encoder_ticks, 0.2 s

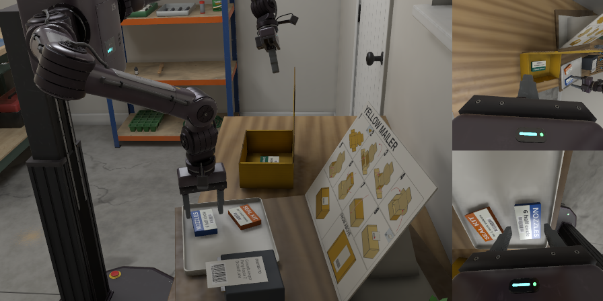R joints 93 64 -120 103 -62 1 20, 422 -317 57, -3 9 -100, -95 -30 0, 69. L joints 97 57 -95 89 -63 22 -55, 578 214 250, 19 -49 -85, -10 -87 48, 0. Torso joints 830. Base. Camera 640 -1331 728, -14 89 -44, 99 12 -5
3111,2778,684,3219,1347,2055,2274,69,3150,2693,966,3057,1326,2298,1424,0,830,0,0,2048

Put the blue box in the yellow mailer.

3080,2762,674,3197,1384,2044,2270,69,3150,2694,966,3058,1326,2297,1424,0,830,0,0,2048
